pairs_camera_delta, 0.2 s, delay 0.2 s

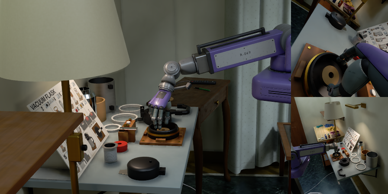R 68 109 1858, 0 97 26, -51 22 -83, 59, tips 15 10 122, 24 84 123, 7 85 123, -9 31 77, -18 31 67. Base. Camera 694, -4 -96 -28

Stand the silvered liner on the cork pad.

position x=-1 y=-18 z=-5 rotation rx=+0.0 ry=+0.0 rz=+0.0 grip=+1 thumb thumb_x=+0 thumb_y=+0 thumb_z=+0 index index_x=+0 index_y=+0 index_z=+0 middle middle_x=+0 middle_y=+0 middle_z=+0 ring ring_x=+0 ring_y=+0 ring_z=+0 little little_x=+0 little_y=+2 little_z=+3
